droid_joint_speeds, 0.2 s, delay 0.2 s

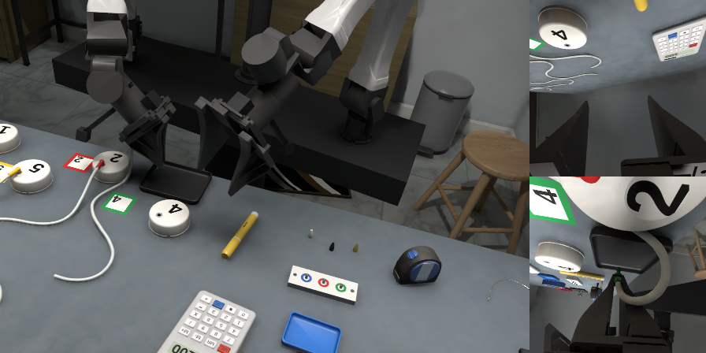R joints 33 20 121 15 49 -61, 337 -24 57, -10 71 -70, -98 -19 -6, 8. L joints 24 -6 138 -7 91 1, 420 146 150, 76 -31 -56, 38 93 0, 75. Camera 986 409 669, -74 -24 -63, -40 91 12

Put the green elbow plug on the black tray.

[0.00, 0.00, 0.00, -0.02, 0.01, 0.01, 1.00, 0.00, 0.00, 0.00, 0.00, 0.00, 0.00, 0.00]
